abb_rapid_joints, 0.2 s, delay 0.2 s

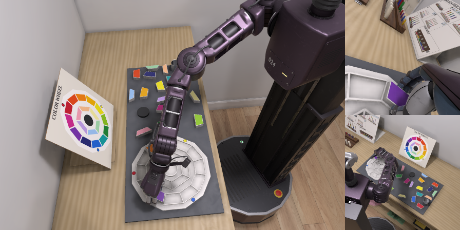R joints 74 -2 -113 47 78 -27 23, 598 111 34, 0 0 -100, 77 64 0, 27, tips 12 19 104, 20 59 105, 5 59 105, -9 35 47, -18 35 43. Torso joints 734. Base. Camera 661 407 893, -23 -54 -81, -91 41 -2
MoveAbsJ [74.1,-2.0,-113.1,46.9,78.0,-27.1,23.1], vmax, fine, tool0;
g_MoveTo 27.3;
Set_thumb [11.8,19.2,104.4];
Set_index [19.9,59.1,105.5];
Set_middle [5.3,59.1,104.6];
Set_ring [-8.7,35.4,47.2];
Set_little [-18.3,35.1,42.9];
Set_torso [734.3];
Set_base [0.0,0.0,0.0];

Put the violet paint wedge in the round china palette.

MoveAbsJ [74.6,-0.3,-110.4,50.1,74.6,-29.5,24.9], vmax, fine, tool0;
g_MoveTo 39.9;
Set_thumb [12.1,12.1,104.7];
Set_index [19.8,66.8,105.5];
Set_middle [5.4,67.2,105.4];
Set_ring [-8.6,34.2,48.3];
Set_little [-18.1,35.1,43.9];
Set_base [0.1,0.0,0.0];
